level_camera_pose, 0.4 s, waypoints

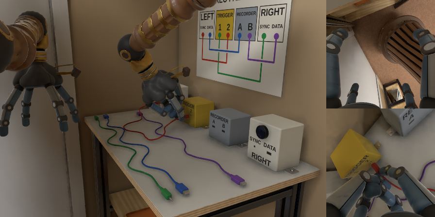R 52 282 931, 51 82 25, -73 57 -37, 0, tips 0 19 149, 10 -1 179, 0 -24 110, -11 0 179. L -355 266 806, 6 99 -15, 77 -14 -62, 195, tips 0 110 179, 110 0 179, 0 -110 179, -110 0 179. Base. Camera 1127, 0 26 96, 100 0 0
R513571483551582525427557463000t500500500i500500500m500500500r500500500 L411566451506599485577486438195t500500500i500500500m500500500r500500500 B500500500

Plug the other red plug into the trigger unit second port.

R514570483552582525427557464000t500504495i487500492m500498503r512496492
